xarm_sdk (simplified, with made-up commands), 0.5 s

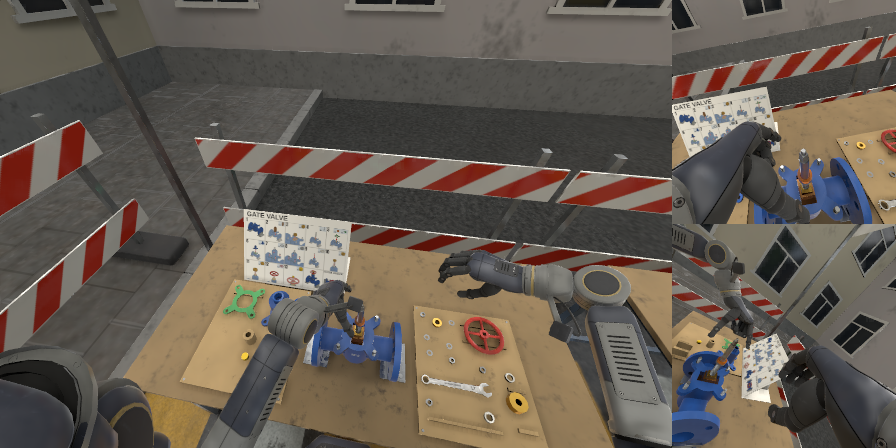R 475 -201 1124, 18 42 -89, 34 82 46, 40, tips 15 19 125, 21 74 126, 4 75 125, -12 75 122, -27 77 109. L 425 31 1030, 8 -45 -89, -99 -17 0, 72, tips 15 12 123, 15 -106 124, 6 -44 74, -10 -40 66, -22 -39 59. Base. Camera 113 12 1641, 70 12 -70, 17 -99 0
right.set_servo_cartesian([475.2, -201.0, 1124.0, 152.9, 0.0, 157.4])
right.set_gripper_position(358)
right.move_thumb(15.2, 19.0, 124.5)
right.move_index(21.0, 74.2, 125.6)
right.move_middle(4.1, 74.8, 125.4)
right.move_ring(-12.4, 75.2, 121.8)
right.move_little(-27.5, 76.8, 109.0)
left.set_servo_cartesian([424.8, 30.7, 1029.8, -179.9, -27.0, -80.2])
left.set_gripper_position(634)
left.move_thumb(15.4, 11.9, 122.8)
left.move_index(15.1, -105.6, 123.7)
left.move_middle(6.2, -43.8, 74.2)
left.move_ring(-9.8, -40.2, 66.0)
left.move_little(-21.6, -38.8, 59.4)
base.move(0.0, 0.0, 0.0)

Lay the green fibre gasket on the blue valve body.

right.set_servo_cartesian([475.3, -201.1, 1123.9, 152.9, 0.1, 157.4])
right.set_gripper_position(356)
right.move_thumb(15.1, 18.7, 124.8)
right.move_index(21.0, 74.1, 125.7)
right.move_middle(4.0, 74.5, 124.9)
right.move_ring(-12.5, 75.3, 121.7)
right.move_little(-27.5, 77.0, 108.8)
left.set_servo_cartesian([439.5, 81.3, 1020.5, -180.0, -26.8, -70.3])
left.move_thumb(15.3, 11.7, 123.1)
left.move_index(15.2, -105.8, 123.6)
left.move_middle(6.2, -43.8, 73.8)
left.move_ring(-9.9, -40.4, 65.4)
left.move_little(-21.3, -38.8, 59.5)
base.move(-0.1, -0.1, 0.0)
